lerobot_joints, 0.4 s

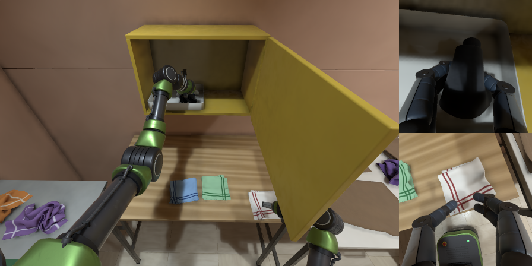R joints 19 -3 121 51 -95 81, 526 -256 868, 53 3 -85, -10 -99 -9, 29, tips 0 -24 145, 12 22 146, -12 22 146. L joints 1 65 57 37 -77 85, 916 174 1165, 70 8 -71, 10 -99 0, 21, tips 0 19 146, 12 -18 147, -12 -19 147. Torso joints 558. Base. Head 7 39. Camera 120 11 1575, 77 10 -63, 13 -99 0
{"right_j1.pos": 19.3, "right_j2.pos": -3.1, "right_j3.pos": 121.3, "right_j4.pos": 51.1, "right_j5.pos": -94.7, "right_j6.pos": 81.4, "right_grip.pos": 23, "right_thumb_x.pos": 0.0, "right_thumb_y.pos": -23.7, "right_thumb_z.pos": 145.0, "right_index_x.pos": 11.5, "right_index_y.pos": 22.3, "right_index_z.pos": 146.5, "right_middle_x.pos": -11.5, "right_middle_y.pos": 22.5, "right_middle_z.pos": 146.3, "left_j1.pos": 0.6, "left_j2.pos": 65.1, "left_j3.pos": 56.6, "left_j4.pos": 37.1, "left_j5.pos": -76.8, "left_j6.pos": 84.8, "left_grip.pos": 16, "left_thumb_x.pos": 0.0, "left_thumb_y.pos": 19.1, "left_thumb_z.pos": 145.9, "left_index_x.pos": 11.5, "left_index_y.pos": -18.4, "left_index_z.pos": 147.0, "left_middle_x.pos": -11.5, "left_middle_y.pos": -18.6, "left_middle_z.pos": 147.1, "t1.pos": 558.3, "forward.pos": 0.0, "left.pos": 0.0, "turn_left.pos": 0.0, "pan.pos": 7.3, "tilt.pos": 39.0}

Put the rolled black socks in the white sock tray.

{"right_j1.pos": 19.3, "right_j2.pos": -3.1, "right_j3.pos": 121.3, "right_j4.pos": 51.1, "right_j5.pos": -94.7, "right_j6.pos": 81.4, "right_grip.pos": 23, "right_thumb_x.pos": 0.0, "right_thumb_y.pos": -23.8, "right_thumb_z.pos": 145.0, "right_index_x.pos": 11.5, "right_index_y.pos": 22.4, "right_index_z.pos": 146.4, "right_middle_x.pos": -11.5, "right_middle_y.pos": 22.6, "right_middle_z.pos": 146.2, "left_j1.pos": 0.6, "left_j2.pos": 65.0, "left_j3.pos": 56.8, "left_j4.pos": 37.1, "left_j5.pos": -76.9, "left_j6.pos": 84.8, "left_grip.pos": 20, "left_thumb_x.pos": 0.0, "left_thumb_y.pos": 22.2, "left_thumb_z.pos": 145.9, "left_index_x.pos": 11.5, "left_index_y.pos": -20.4, "left_index_z.pos": 146.9, "left_middle_x.pos": -11.5, "left_middle_y.pos": -20.7, "left_middle_z.pos": 147.0, "t1.pos": 558.2, "forward.pos": 0.2, "left.pos": -0.1, "turn_left.pos": 0.0, "pan.pos": 7.3, "tilt.pos": 39.0}
